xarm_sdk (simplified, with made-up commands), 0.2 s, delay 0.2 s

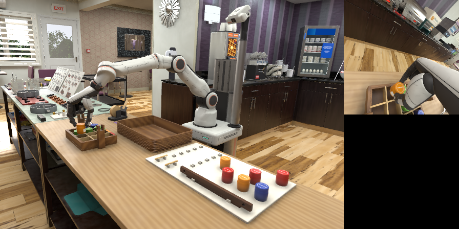R 849 -180 895, 0 -1 -100, 76 -65 0, 21, tips 21 37 176, 22 95 178, 9 64 89, -14 61 80, -31 59 72. Base. Camera 1314 938 1248, -68 -69 -25, -72 70 3
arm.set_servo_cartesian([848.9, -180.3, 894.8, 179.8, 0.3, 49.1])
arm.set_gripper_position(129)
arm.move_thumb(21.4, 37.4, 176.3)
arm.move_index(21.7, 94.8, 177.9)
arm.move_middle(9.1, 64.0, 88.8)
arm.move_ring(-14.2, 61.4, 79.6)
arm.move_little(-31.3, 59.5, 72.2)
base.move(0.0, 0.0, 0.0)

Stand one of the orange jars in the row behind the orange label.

arm.set_servo_cartesian([848.0, -180.3, 890.8, 179.8, 0.3, 49.1])
arm.set_gripper_position(35)
arm.move_thumb(22.3, 49.9, 173.4)
arm.move_index(23.3, 82.7, 174.7)
arm.move_middle(9.1, 63.2, 89.4)
arm.move_ring(-14.4, 61.7, 79.3)
arm.move_little(-30.4, 58.7, 72.3)
base.move(0.1, -0.1, 0.0)
